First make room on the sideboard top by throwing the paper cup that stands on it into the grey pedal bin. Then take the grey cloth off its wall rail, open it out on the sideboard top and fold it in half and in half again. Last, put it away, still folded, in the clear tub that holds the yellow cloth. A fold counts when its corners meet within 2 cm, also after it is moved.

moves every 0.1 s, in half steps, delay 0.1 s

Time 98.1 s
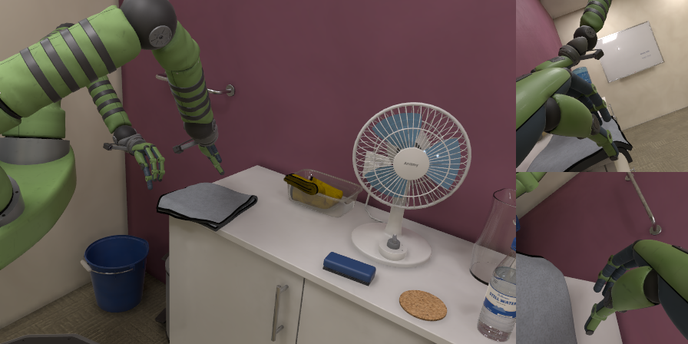C523 R479637580541587529462487592040t515513646i523569644m506568643e452528475 L432651571539565435446573541034t515484646i523434644m506434644e347561648

R447520589433470471500
R437528581431474474500
R427536572431476474500
R415546563429478474500
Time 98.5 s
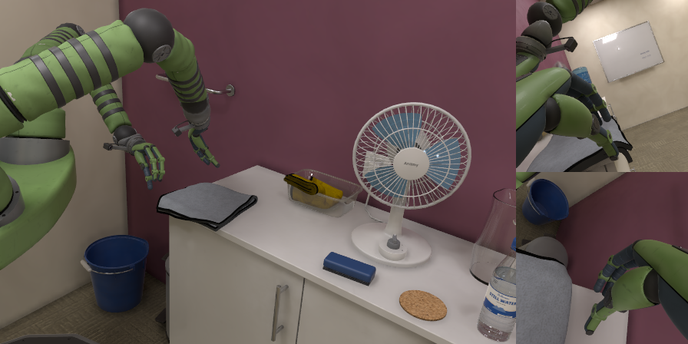C523 R472641594551586505449526582040t515513646i523569644m506568643e445539493 L432651571539565435446573541034t515484646i523434644m506434644e347561648

R407552552428482476500
R405554542432486479500
R407554532437492481500
R417548524448494484500
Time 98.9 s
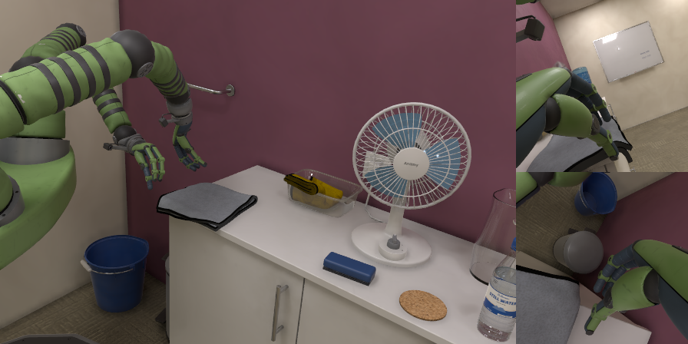C523 R459648601562576480447559561040t515513646i523569644m506568643e427555516 L432651571539565435446573541034t515484646i523434644m506434644e347561648

R441534512465496489500
R468518503480498494500
hold
R495500497
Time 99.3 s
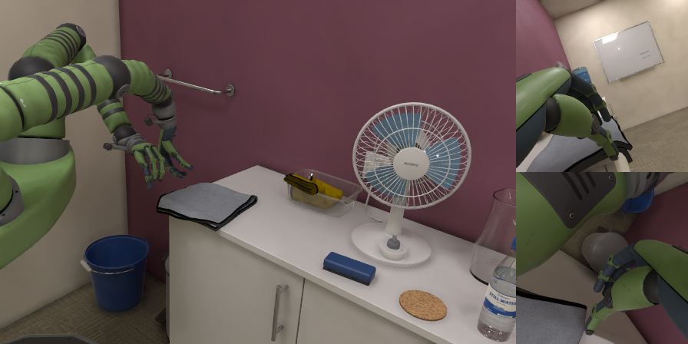C523 R451653603566567467450573547040t515513646i523569644m506568643e416566524 L432651571539565435446573541034t515484646i523434644m506434644e347561648

hold
hold
hold
hold
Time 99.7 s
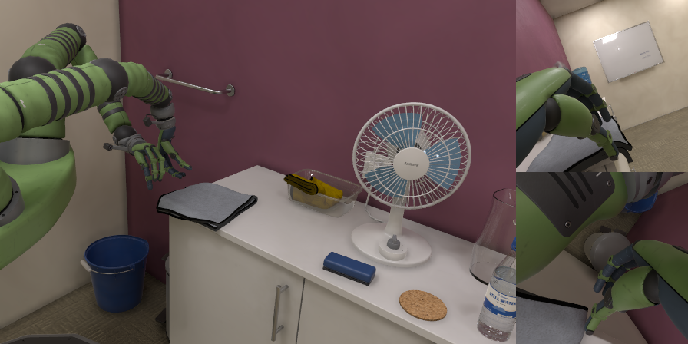C523 R451653603566567467450573546040t515513646i523569644m506568643e415567524 L432651571539565435446573541034t515484646i523434644m506434644e347561648

hold
R499496496
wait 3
R502510491497500496500t500499500i500501500m500501500 L502510491502500500500
R505522485494500493500t500497500i500503500m500503500 L507520486
